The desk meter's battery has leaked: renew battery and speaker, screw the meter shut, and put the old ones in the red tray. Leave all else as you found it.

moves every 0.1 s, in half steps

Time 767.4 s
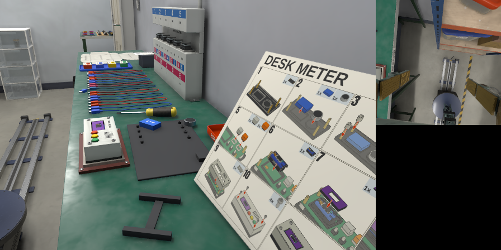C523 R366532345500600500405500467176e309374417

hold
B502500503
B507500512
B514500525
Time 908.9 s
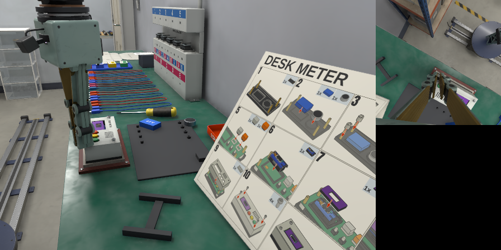C523 R444566387500600500429500571008e378387408

R507500495500422500500
R509500496498422499500
R508500497498420499500
R509500500498418499500
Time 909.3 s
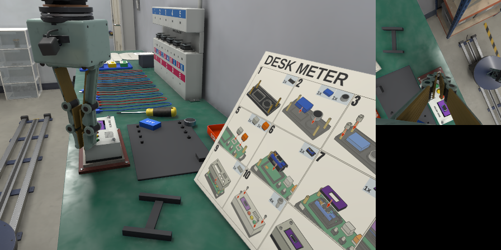C523 R446566386499600500402499518008e379387408

R509500500500420500500
R508500502501420498500
R507500504501424498507
R504500502499454497500
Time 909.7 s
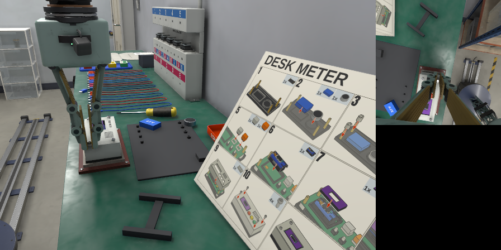C523 R448566386500600500409500458008e380388408

R502500501498486499500
hold
R500502500500506500500
R496500498500534500500
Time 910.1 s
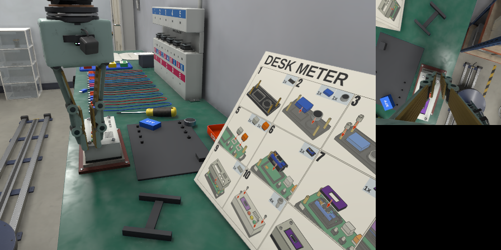C523 R448566386500600500411500454015e380388408

R492500498500566500500
R492500498500580500500
R491500500500582500500
R491500500500582500500
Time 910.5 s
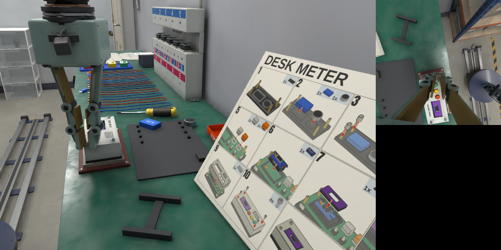C523 R447566386500600500400500507015e379387408

R490500502500580500500
R492500503501580498500
R494500504500578500500
R493500505500578500500
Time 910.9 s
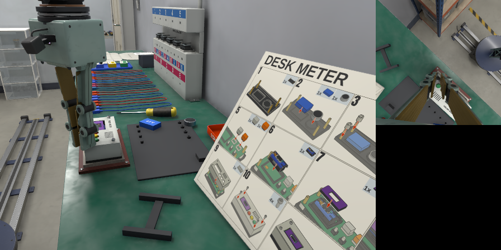C523 R445566386500600500423500564015e378386408

R495502509500578500500
R495500509500576500493
R497500505502556501500
R499500502502526501500
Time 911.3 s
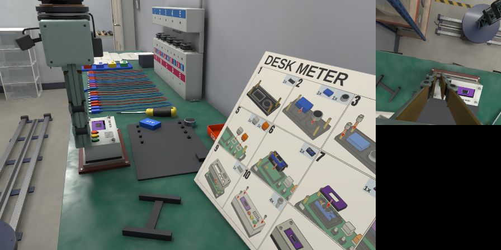C523 R444566388500600500463500593012e378386409

hold
hold
R501500498500478500497
R503500495500446500500
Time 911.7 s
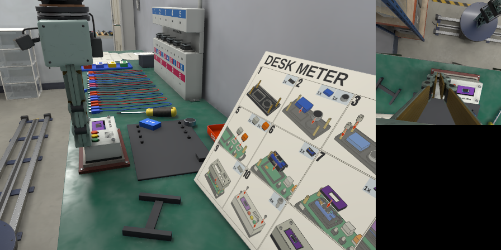C523 R444566388500600500463500593007e378386408

R504500493500426500500
R505500494498422499500
R505500494498422499500
R507500495500422500500
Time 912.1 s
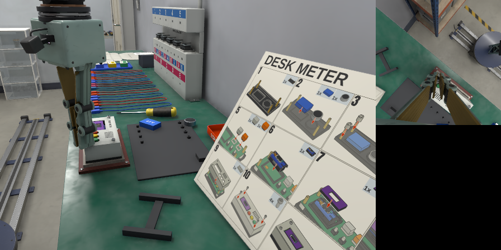C523 R445566386500600500418500557007e378387408

R509500496500420500500
R508500497499420497500
R507500499499420497500
R509500500498420499500
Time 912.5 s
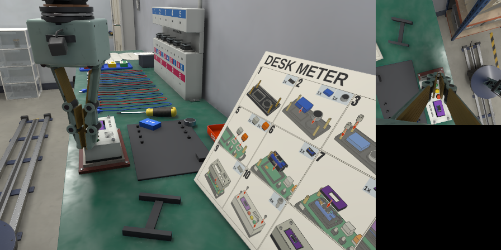C523 R447566386500600501400500499007e379387407

R509500500500418500500
R508500502500428500507
R504500502500462500500
R502500501498490499500
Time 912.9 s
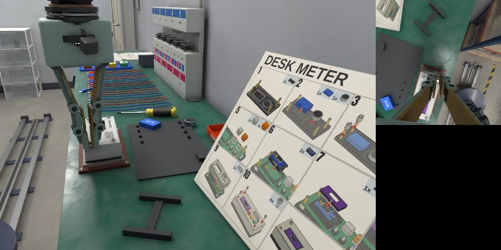C523 R448566386499600500412499452008e380388408

hold
hold
hold
R497500501500510500500
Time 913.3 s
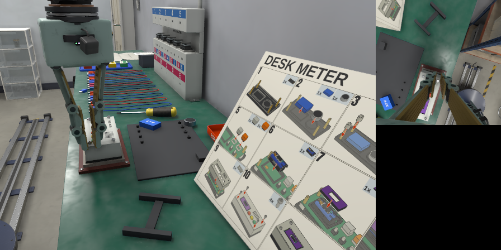C523 R448566386500600500412500452014e380388408

R496500500500542500500
R492500498500570500500
R490500497501580498500
R491500500501580498500
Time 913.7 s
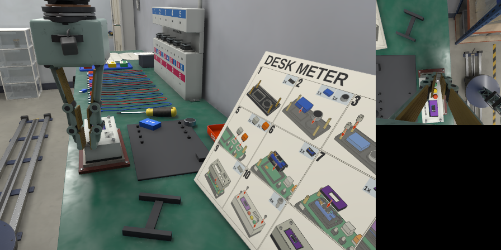C523 R447566386500600500400500495014e379387408

R491500500500580500500
R493500501500580500500
R494500504500580500500
R493500505502578501500
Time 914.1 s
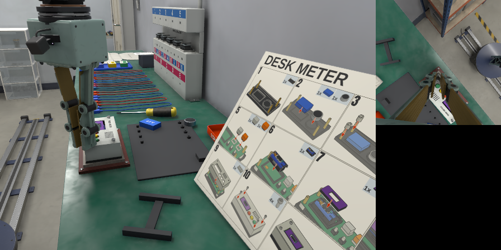C523 R445566386500600500416500554014e378387408

R495500506502578501500
R495500506500578500500
R495500509500576500493
R495500504500550500500
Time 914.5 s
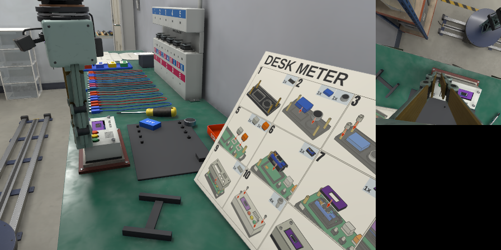C523 R444566388500600500460500592014e378386409

R499500502500520500500
hold
R500500500500496500500
R502500496500470500500
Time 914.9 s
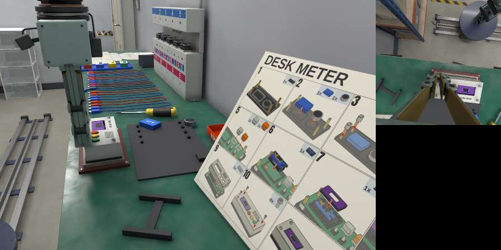C523 R444566388500600500469500595008e377386409

R503500495500440500500
R505500494500426500500
R505500494500422500500
R505500494500422500500
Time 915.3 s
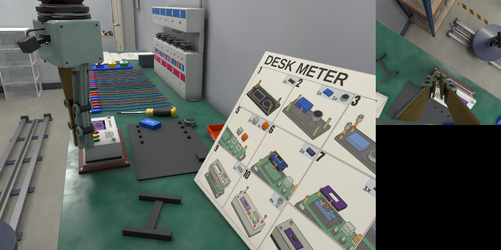C523 R445566387500600501425500567008e378387408

R507500495498422499500
R508500497498420499500
R508500497498420499500
R509500500500420500500
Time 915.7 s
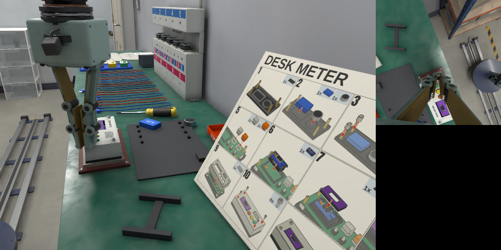C523 R446566386500600500401500512008e379387407

R509500500500418500500
R508500502498418499500
R505500503499436497500
R504500502501468498500
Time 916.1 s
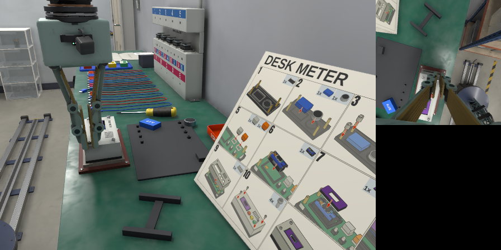C523 R448566386500600500411500455008e380388408

R502500501500492500500
R500500500
hold
R500500500500502500507
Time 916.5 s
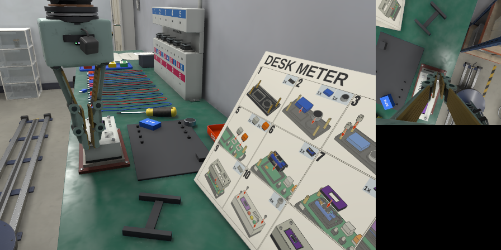C523 R448566386500600500412500452008e380388408

hold
hold
hold
R500500500500506500500
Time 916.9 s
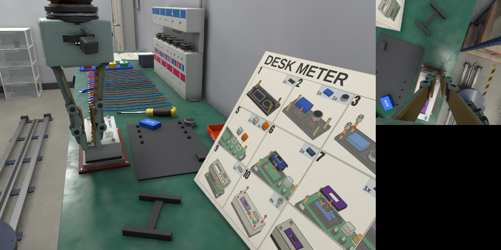C523 R448566386500600500412500453015e380388408

R496500498500534500500
R492500498500564500500
R490500497500578500500
R491500500500582500500
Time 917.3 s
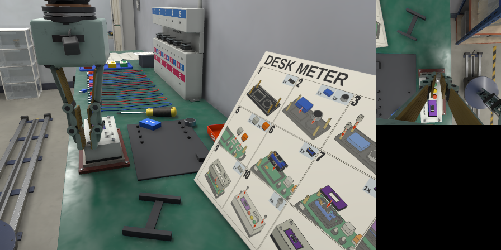C523 R447566386500600500400500492015e379388408

R490500502500582500500
R492500503500580500500
R492500503500578500500
R494500504500578500500
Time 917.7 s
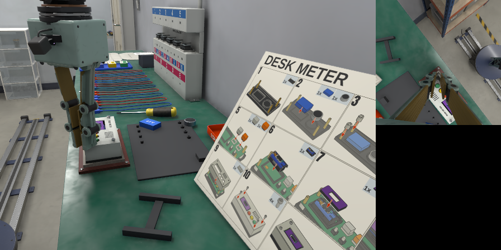C523 R445566386500600500414500551015e378387408

R493500505500578500500
R495500506500578500500
R496500507500578500493
R497500505500558500500
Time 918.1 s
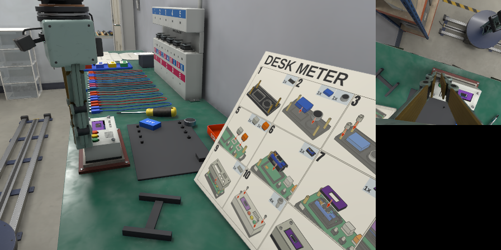C523 R444566388500600500458500591015e378386409

R498500504
R499500502500504500500
hold
R501500498500478500500
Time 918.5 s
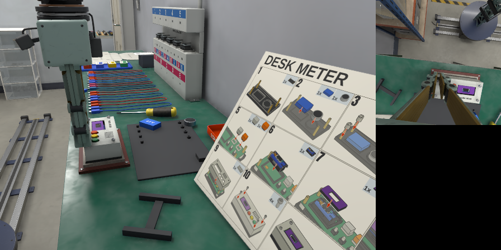C523 R444566388500600500469500595008e378386409

R503500495500446500497
R504500493502426501500
R505500494500422500500
R507500495500422500500
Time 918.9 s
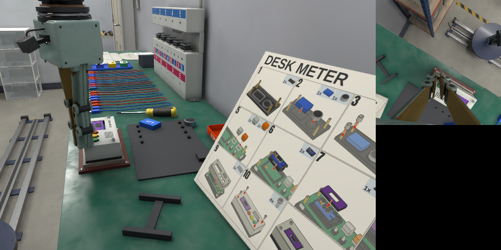C523 R445566387500600501427500569008e378386408

R507500495498422499500
R509500496498420499500
R508500497498420499500
R510500498500420500500
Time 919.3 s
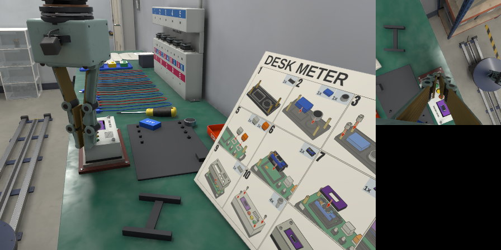C523 R446566386500600500401500515008e379387408

R509500500500420500500
R508500502500418500500
R505500503501430498507
R504500502501460498500
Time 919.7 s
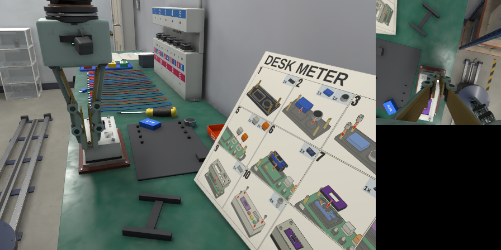C523 R448566386500600500410500457008e380388408

hold
hold
R498500499500512500500
R496500498500542500500
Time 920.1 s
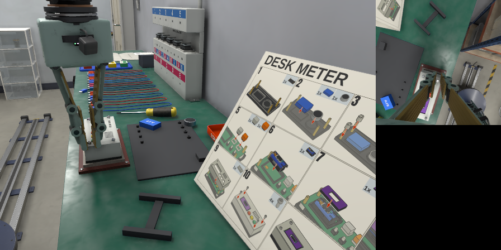C523 R448566386500600500411500455015e380388408

R493500496500570500500
R492500498500580500500
R491500500500582500500
R490500502500582500500
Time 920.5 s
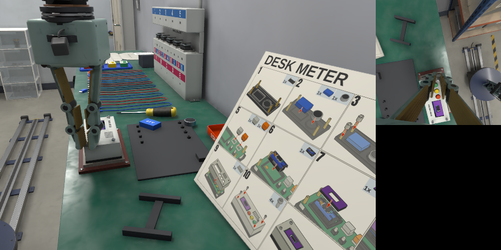C523 R446566386500600500401500511015e379387407

R492500503500580500500
R494500504500578500500
R494500504499578502500
R493500505500578500500
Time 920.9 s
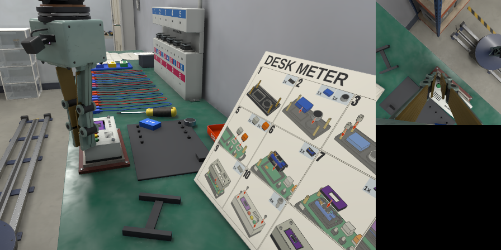C523 R445566386500600500425500566015e378387408

R494500508500578500500
R494500508500576500493
R499500506500552500500
hold
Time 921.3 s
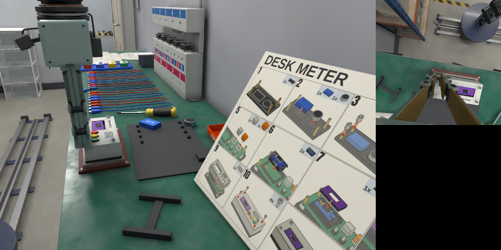C523 R444566388500600500465500594013e377386409

hold
hold
R502500496500472500497
R503500495500440500500
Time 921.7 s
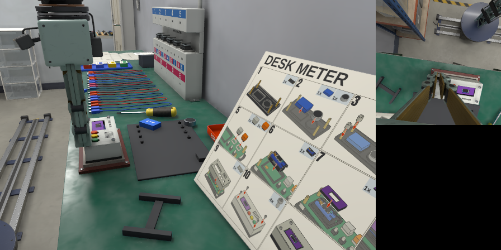C523 R444566388500600500461500592007e378386409

R504500493500424500500
R505500494500422500500
R505500494500422500500
R507500495500422500500
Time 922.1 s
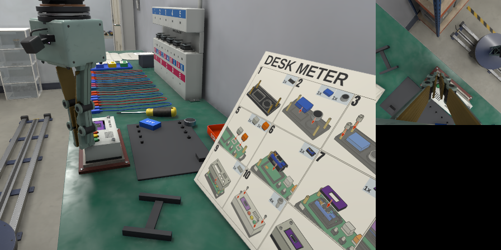C523 R445566386500600500416500554007e378387408

R509500496500422500500
R510500498500420500500
R510500498500418500500
R509500500500418500500
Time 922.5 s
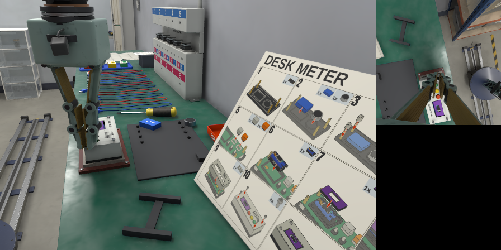C523 R447566386500600500400500496007e379388407

R508500502500420500500
R505500503498436499507
R504500502498468499500
R502500501500492500500
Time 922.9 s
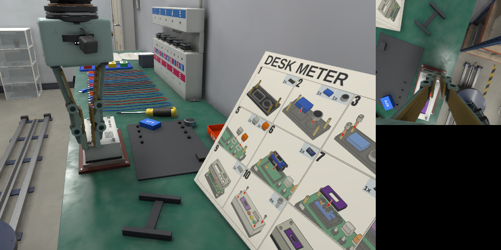C523 R448566386500600500412500452014e380388408

R500502500
R498500499500516500500
R494500499500550500500
R492500498500574500500
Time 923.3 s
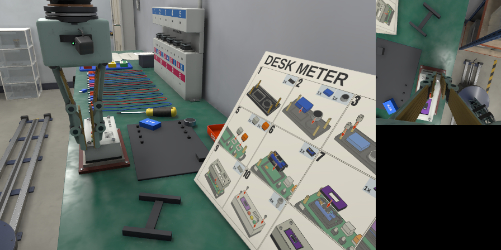C523 R448566386500600500405500468014e380388408

R492500498500580500500
R491500500500580500500
R490500502500582500500
R492500503500580500500
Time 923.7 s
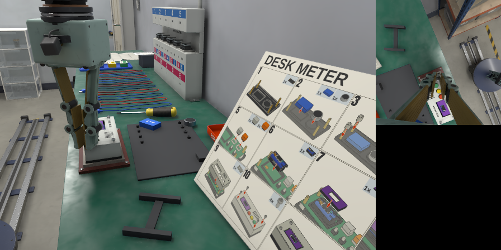C523 R446566386500600500404500529014e379387408

R494500504500578500500
R494500504500578500500
R493498505500578500500
R494500508500578500500
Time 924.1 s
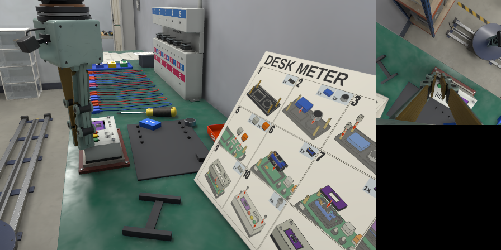C523 R444566387500600500438500578014e378386408

R495500509500572500493
R497500505500544500500
hold
R500500500500502500500
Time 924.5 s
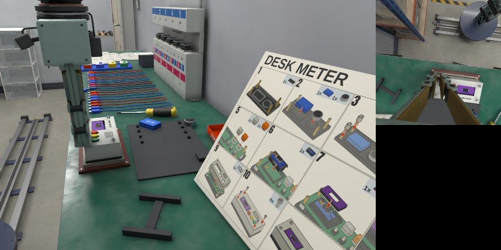C523 R444566388500600500468500595008e377386409

R501500498500494500500
R502500496500466500500
R504502493500436500500
R505502494500424500500
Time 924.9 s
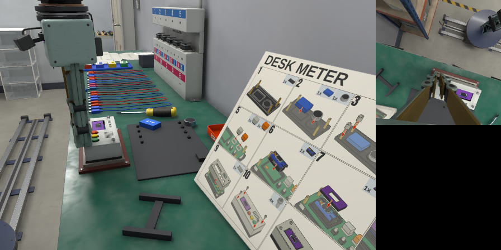C523 R444566387501600500446500584008e378386408

R505500494500422500500
R507500495499422502500
R507500495499422502500
R508500497500420500500
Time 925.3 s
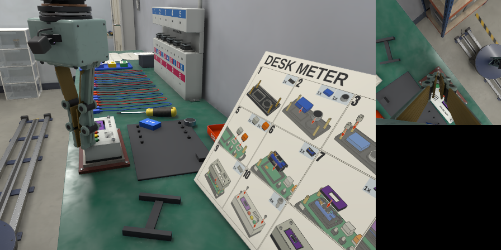C523 R446566386499600500408500538008e378387408

R508502497501420498500
R509502500500420500500
R509500500500420500500
R508500502500420500500
